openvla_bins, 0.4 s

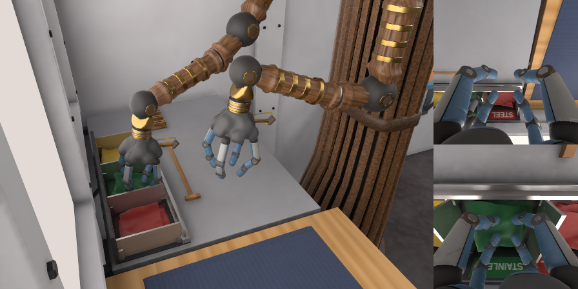R -255 129 1205, -16 86 48, -40 39 -83, 43, tips 0 -33 180, 33 0 180, 0 30 179, -30 0 179. L 31 63 1061, -14 87 48, 91 31 -29, 57, tips 0 38 179, 38 0 178, 0 -39 179, -39 1 179. Base. Camera 794, -2 -84 -54

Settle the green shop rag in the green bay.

141 70 114 128 128 128 59 128 128 127 127 128 127 129 129 128 127 128 128 128 128 128 128 128 128 76 128 128 128 128 128 128 128 128 128 128 128 128 128 128 128
